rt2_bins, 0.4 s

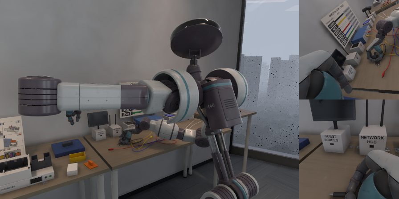R 730 114 800, -2 59 -81, 100 3 0, 0, tips 25 47 134, 28 67 136, 9 54 85. L 598 486 1086, 15 -10 -98, -60 78 -17, 9, tips 21 -37 153, 23 -79 155, 9 -54 93. Base. Camera -573 737 1425, 81 -55 -18, -56 -83 0

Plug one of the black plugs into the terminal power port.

0 129 128 147 128 129 127 255 128 127 128 128 128 128 128 129 125 128 128 128 128 128 128 235 128 128 128 128 128 128 128 128 128 128 128 128
